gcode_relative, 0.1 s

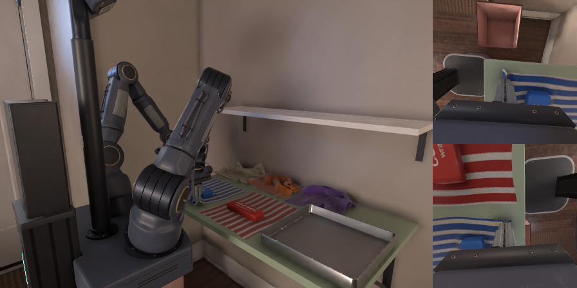R 363 62 33, 0 0 -100, -100 0 0, 2. L 364 266 34, 0 0 -100, 100 0 0, 2. Base. Camera -248 -771 489, 64 74 -22, 76 -65 -1

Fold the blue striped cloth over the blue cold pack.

T1 G91 G1 X4.1 Y0.1 Z5.6 A0.0 B1.4 C0.0 S0.2
T2 G91 G1 X4.0 Y0.1 Z6.2 A0.2 B1.2 C0.0 S0.7
